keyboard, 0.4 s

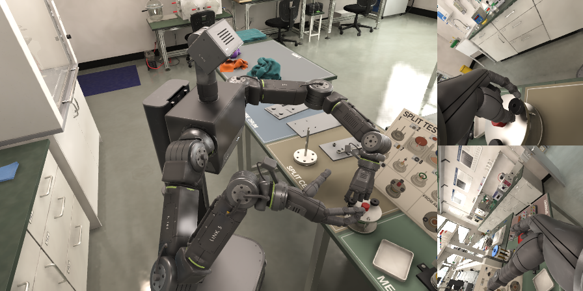R 216 443 404, 91 -5 40, 40 27 -88, 81, tips 13 -10 103, 18 89 104, 3 90 105, -11 90 102, -24 88 86. L 388 753 651, -1 100 -1, 57 1 82, 6, tips 0 -25 105, 26 -50 105, 6 -38 58, -8 -35 52, -18 -34 47. Base. Camera 852, -5 60 80, 100 8 0

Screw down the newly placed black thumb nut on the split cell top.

L> z11 thumb 11 9 0 index -11 -8 0
